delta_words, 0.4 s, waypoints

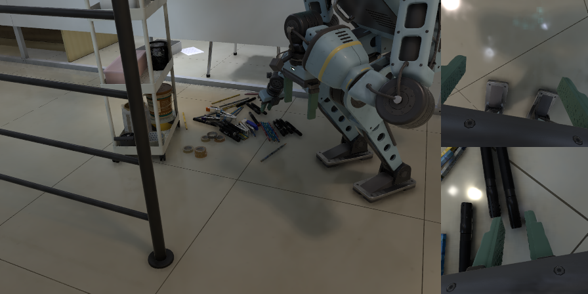R 174 777 1711, -22 86 46, 90 -1 44, 26. L 190 449 996, 0 100 0, -35 0 93, 110. Camera 812, -2 49 87, 100 4 0

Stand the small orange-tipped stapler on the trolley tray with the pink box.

R left 34 up 42 away 3 tipnear 1 ccw 3
